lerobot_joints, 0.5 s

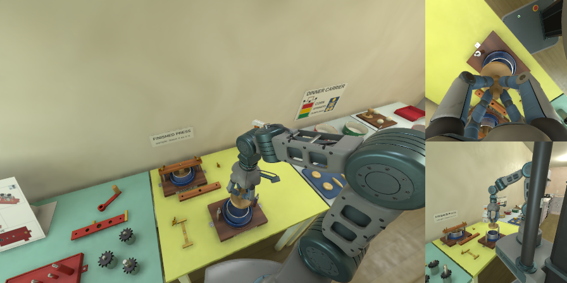R joints 46 -87 -1 126 1 55 -72, 396 64 919, 1 -1 -100, -38 93 -1, 22, tips 0 -21 156, 21 0 157, 0 21 157, -20 0 157. Torso joints 542. Base. Camera 23 167 1520, 74 3 -68, 4 -100 0
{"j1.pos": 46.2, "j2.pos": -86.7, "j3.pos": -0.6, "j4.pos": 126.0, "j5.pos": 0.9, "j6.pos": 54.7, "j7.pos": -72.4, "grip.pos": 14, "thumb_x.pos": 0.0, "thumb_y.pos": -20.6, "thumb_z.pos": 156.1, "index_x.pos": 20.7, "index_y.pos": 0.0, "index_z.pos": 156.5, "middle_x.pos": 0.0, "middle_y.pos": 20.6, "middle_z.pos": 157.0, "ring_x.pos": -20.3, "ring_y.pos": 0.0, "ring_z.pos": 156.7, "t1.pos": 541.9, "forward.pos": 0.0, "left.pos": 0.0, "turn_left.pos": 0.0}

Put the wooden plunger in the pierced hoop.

{"j1.pos": 45.5, "j2.pos": -87.4, "j3.pos": 3.8, "j4.pos": 130.3, "j5.pos": -0.2, "j6.pos": 45.9, "j7.pos": -71.0, "grip.pos": 5, "thumb_x.pos": 0.0, "thumb_y.pos": -12.6, "thumb_z.pos": 152.1, "index_x.pos": 5.7, "index_y.pos": -1.0, "index_z.pos": 148.5, "middle_x.pos": 0.0, "middle_y.pos": 4.0, "middle_z.pos": 148.4, "ring_x.pos": -4.3, "ring_y.pos": -1.0, "ring_z.pos": 148.7, "t1.pos": 541.9, "forward.pos": 0.0, "left.pos": 0.0, "turn_left.pos": 0.0}
